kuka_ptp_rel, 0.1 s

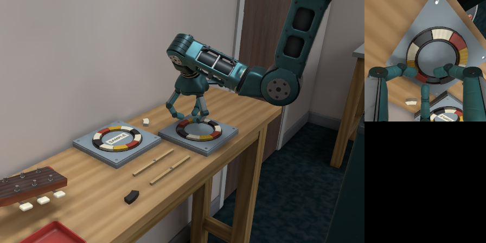R joints -9 1 107 -42 -105 -100, 384 -26 41, 0 0 -100, -10 99 0, 38, tips 0 -27 137, 23 13 136, -23 14 136. Torso joints 771. Base. Camera -85 801 508, 46 -77 -45, -85 -53 3

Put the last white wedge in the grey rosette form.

PTP_REL {A1 -0.50, A2 4.43, A3 -6.10, A4 0.21, A5 1.13, A6 1.07}
GRIP(37.4)
